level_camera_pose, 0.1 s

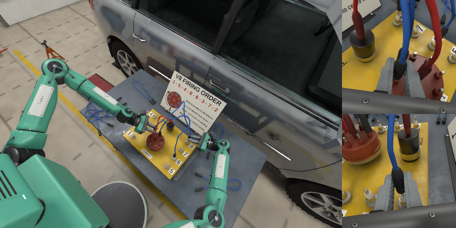R 171 903 383, -83 37 42, 45 0 89, 15. L -48 860 413, 80 59 -14, -18 0 -98, 16. Base. Camera 1023, 5 85 53, 100 -6 0
R543726346417537542545500589015 L488715353580559486482500402016 B500500500

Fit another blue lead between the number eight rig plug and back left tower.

R543728346417538541545500589000 L488717353580558486482501402000
